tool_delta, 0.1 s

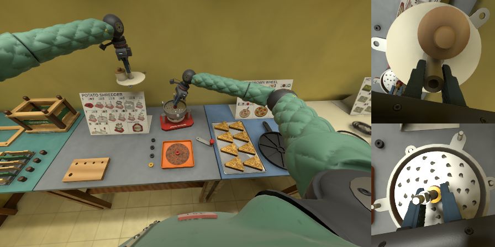R -75 559 700, -47 87 -12, -24 0 97, 23. L -341 337 736, 0 100 0, -24 0 97, 24. Base. Head -14 47. Camera 738, 0 74 67, 100 0 0

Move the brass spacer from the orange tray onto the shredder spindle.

R495499511499500500477 L500500499500500500476
